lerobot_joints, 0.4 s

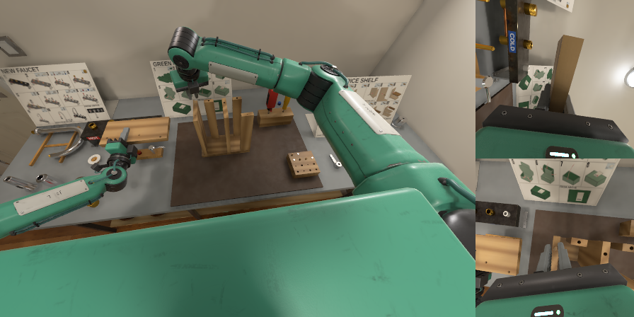R joints 82 8 -77 83 62 -87 -123, 672 83 314, 37 12 -92, 27 -96 -2, 14. L joints 45 70 -84 115 -50 -55 30, 614 369 210, 100 -1 -1, 1 -1 100, 18. Torso joints 791. Base. Head -9 58. Camera 124 -8 707, 52 -8 -85, -15 -99 0
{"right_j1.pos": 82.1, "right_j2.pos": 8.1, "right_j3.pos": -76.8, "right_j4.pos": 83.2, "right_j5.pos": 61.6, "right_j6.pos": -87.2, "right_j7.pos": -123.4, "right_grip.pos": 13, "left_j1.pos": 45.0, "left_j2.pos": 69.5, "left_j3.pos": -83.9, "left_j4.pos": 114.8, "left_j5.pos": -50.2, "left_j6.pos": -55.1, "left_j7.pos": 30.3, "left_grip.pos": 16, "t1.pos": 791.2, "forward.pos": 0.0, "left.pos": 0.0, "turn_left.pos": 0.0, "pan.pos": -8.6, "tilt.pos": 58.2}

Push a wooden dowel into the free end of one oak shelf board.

{"right_j1.pos": 83.8, "right_j2.pos": -0.9, "right_j3.pos": -73.9, "right_j4.pos": 61.0, "right_j5.pos": 77.1, "right_j6.pos": -101.1, "right_j7.pos": -130.2, "right_grip.pos": 0, "left_j1.pos": 45.0, "left_j2.pos": 69.6, "left_j3.pos": -83.8, "left_j4.pos": 115.0, "left_j5.pos": -50.4, "left_j6.pos": -55.2, "left_j7.pos": 30.4, "left_grip.pos": 0, "t1.pos": 791.2, "forward.pos": 0.0, "left.pos": 0.0, "turn_left.pos": 0.0, "pan.pos": -8.6, "tilt.pos": 58.2}
